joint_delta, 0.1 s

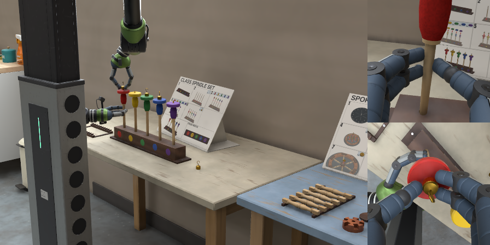R joints -48 30 62 37 -90 93, 416 241 261, 3 -3 -100, 71 -70 4, 14, tips 0 -16 145, 12 16 146, -12 14 146. L joints 42 -9 46 95 -87 -54, 412 240 145, 100 -5 0, -5 -100 0, 7, tips 0 12 144, 12 -12 146, -12 -12 147. Torso joints 837. Base. Camera -1139 -1610 740, 70 66 -26, 68 -73 0

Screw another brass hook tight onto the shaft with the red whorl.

R493574377459339195499t500500500i500499500m500500500 L545545459399426504493t500489495i500509497m500511496 B500500500
